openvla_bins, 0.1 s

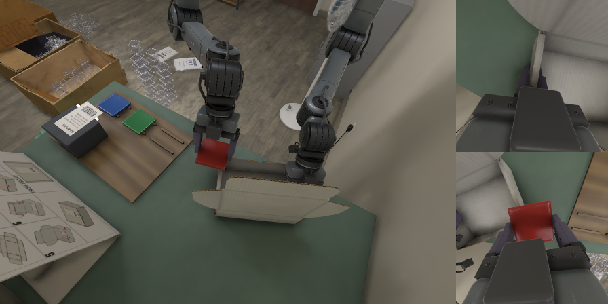R -38 -3 575, -14 71 69, -97 -24 6, 81. L 199 146 625, -11 89 45, -99 -11 -2, 13. Base. Camera 1457, 8 -52 -85

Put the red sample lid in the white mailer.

143 138 124 129 124 122 190 128 128 128 128 128 128 11 128 128 128
